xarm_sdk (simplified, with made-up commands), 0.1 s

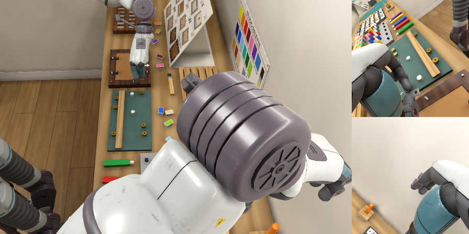R 517 -570 541, 0 0 -100, 100 0 0, 119, tips 21 -14 152, 30 130 154, 6 130 155. L 517 228 54, -2 -4 -100, 33 94 -5, 0, tips 24 -43 134, 27 -70 135, 9 -55 81. Base. Camera 285 -734 988, 25 60 -76, 94 -34 4
right.set_servo_cartesian([517.5, -570.2, 540.7, -180.0, 0.0, 90.0])
right.set_gripper_position(850)
right.move_thumb(21.3, -13.6, 151.9)
right.move_index(30.0, 129.6, 153.6)
right.move_middle(5.7, 130.3, 154.5)
left.set_servo_cartesian([517.0, 228.4, 54.4, -177.2, -0.3, 160.8])
left.set_gripper_position(0)
left.move_thumb(24.2, -42.7, 133.7)
left.move_index(27.4, -70.4, 135.4)
left.move_middle(8.8, -55.1, 80.5)
base.move(0.0, 0.0, 0.0)

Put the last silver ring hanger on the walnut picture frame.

right.set_servo_cartesian([517.7, -570.5, 540.8, -179.9, 0.1, 90.0])
left.set_servo_cartesian([519.4, 234.1, 46.7, -176.9, 0.1, 169.7])
left.move_thumb(24.3, -46.6, 132.1)
left.move_index(28.0, -67.0, 133.7)
left.move_middle(8.8, -54.6, 81.2)
base.move(-0.1, 0.2, 0.0)
